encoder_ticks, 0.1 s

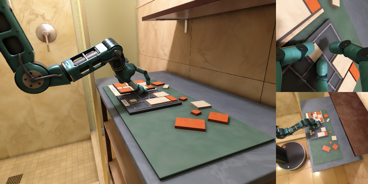R joints 0 7 104 32 -83 57, 569 48 51, 74 -8 -67, 22 -91 35, 28, tips 0 -22 152, 19 11 152, -19 11 152. Torso joints 687. Base. Camera 212 -599 271, 43 85 -31, 89 -46 -5
2045,2131,3233,2410,1108,2702,28,0,-22,152,19,11,152,-19,11,152,687,0,0,2048

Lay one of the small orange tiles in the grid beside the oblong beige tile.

2056,2137,3248,2417,1082,2700,28,0,-23,153,19,11,152,-18,11,152,687,0,0,2048
